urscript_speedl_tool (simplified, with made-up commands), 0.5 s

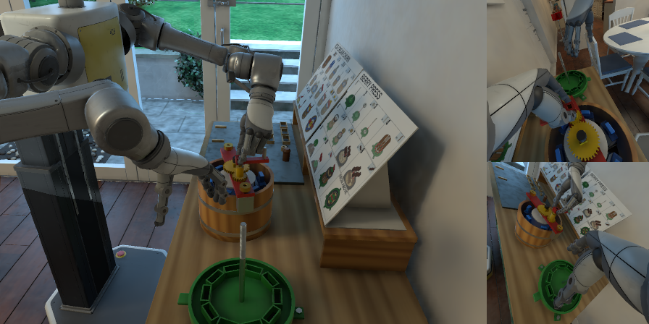R -100 406 542, 0 100 0, 78 0 63, 104, tips 9 -10 133, 25 112 135, 6 113 135, -11 113 131. L 1 427 772, -32 94 -6, -16 1 99, 7, tips 16 -34 134, 17 -66 135, 7 -48 68, -11 -47 60. Base. Camera 1463, 1 50 87, 100 -2 0

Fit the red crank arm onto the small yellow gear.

right: speedl(in_tool([0.000, 0.000, 0.000, 0.00, 0.00, 0.00]), a=5)
right: rq_move(0)
right: set_thumb([0.000, 0.000, 0.000])
right: set_index([0.000, 0.000, 0.000])
right: set_middle([0.000, 0.000, 0.000])
right: set_ring([0.000, 0.000, 0.000])
left: speedl(in_tool([-0.005, -0.001, 0.018, 0.00, 0.00, 0.00]), a=5)
left: rq_move(255)
left: set_thumb([0.000, 0.000, 0.000])
left: set_index([0.000, 0.000, 0.000])
left: set_middle([0.000, 0.000, 0.000])
left: set_ring([0.000, 0.000, 0.000])
set_base([0.000, 0.000, 0.000])
